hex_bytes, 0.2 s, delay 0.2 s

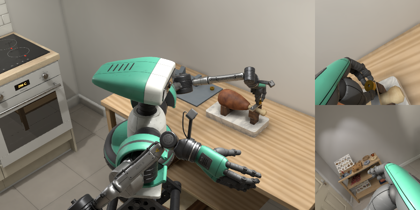R 198 791 855, 90 38 22, 27 -8 -96, 96, tips 15 -12 123, 21 106 124, 4 106 125, -13 107 122, -28 104 102. L 436 1171 1725, 0 100 0, -57 0 -82, 17, tips 15 -32 124, 25 -64 125, 4 -64 125, -10 -40 62, -21 -40 56. Base. Camera 1325, -3 56 83, 100 6 0

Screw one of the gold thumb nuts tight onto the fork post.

8008008008008008000008008008008008008008008008008008008008008008008008008008007FE8A7FBC8008008008008008008008008008008008007FD7F27F0800800800
